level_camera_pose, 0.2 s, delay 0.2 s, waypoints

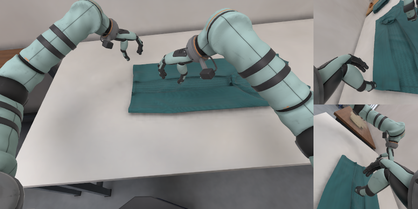R 23 340 341, -9 99 6, -89 -10 44, 40, tips 13 13 104, 17 65 105, 4 66 106. L -115 355 492, 3 100 3, -78 4 -62, 40, tips 13 -13 104, 18 -65 105, 4 -66 105. Base. Head 18 42. Camera 1268, -6 81 58, 100 7 0
R506585335491599506411490544040t500500500i500500500m500500500 L471589373503600503422504438040t500500500i500500500m500500500 B500500500 E500500

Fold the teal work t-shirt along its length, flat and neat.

R496587335493600504407492536040 L470591373502600501416503446040 B500500499 E499501
